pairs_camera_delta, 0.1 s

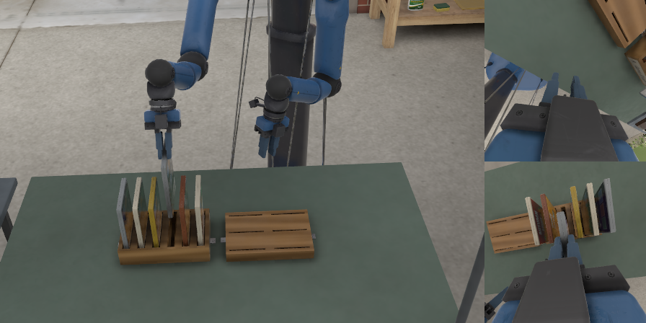R -214 -20 1672, 3 98 19, -100 4 -1, 13. L 79 -30 1900, -13 85 51, -83 18 -52, 27. Base. Camera 1303, -2 -78 -63

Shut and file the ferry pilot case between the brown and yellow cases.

R: position x=+2 y=+31 z=-40 rotation rx=-0.5 ry=-0.1 rz=+0.0 grip=-13 | L: position x=+0 y=+0 z=+0 | base forward=+0 left=+0 turn_left=+0.0
